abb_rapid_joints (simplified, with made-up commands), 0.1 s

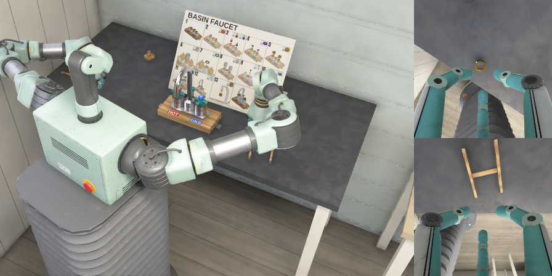R joints 105 41 -113 91 -107 93 -52, 540 -260 979, 0 0 -100, -33 -95 0, 50, tips 0 -32 146, 29 17 146, -29 17 146. L joints 57 80 -64 125 -142 105 -1, 385 430 924, 15 12 -98, 97 -22 12, 42, tips 0 29 146, 25 -14 147, -25 -14 147. Torso joints 383. Base. Camera -598 -828 2205, 58 40 -71, 60 -80 3
T_ROB_R: MoveAbsJ [105.1,41.3,-112.5,91.3,-106.8,92.6,-52.0], v10, fine, tool0;
T_ROB_R: g_MoveTo 49.8;
T_ROB_R: Set_thumb [0.0,-32.5,146.4];
T_ROB_R: Set_index [28.6,16.7,146.4];
T_ROB_R: Set_middle [-28.7,16.6,146.4];
T_ROB_L: MoveAbsJ [57.4,79.8,-63.5,124.6,-142.1,105.2,-1.3], v10, fine, tool0;
T_ROB_L: g_MoveTo 41.9;
T_ROB_L: Set_thumb [0.0,29.0,146.3];
T_ROB_L: Set_index [25.1,-14.5,146.8];
T_ROB_L: Set_middle [-25.0,-14.4,146.9];
Set_torso [382.8];
Set_base [0.0,0.0,0.0];

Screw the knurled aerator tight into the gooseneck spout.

T_ROB_R: g_MoveTo 50.2;
T_ROB_R: Set_thumb [0.0,-32.7,146.4];
T_ROB_R: Set_index [29.0,16.8,146.5];
T_ROB_R: Set_middle [-28.9,16.8,146.5];
T_ROB_L: MoveAbsJ [57.7,79.5,-64.4,124.9,-144.2,106.9,-2.0], v50, fine, tool0;
T_ROB_L: g_MoveTo 42.4;
T_ROB_L: Set_thumb [0.0,29.3,146.4];
T_ROB_L: Set_index [25.0,-14.7,146.4];
T_ROB_L: Set_middle [-25.0,-14.5,146.5];
Set_base [0.2,0.0,0.0];
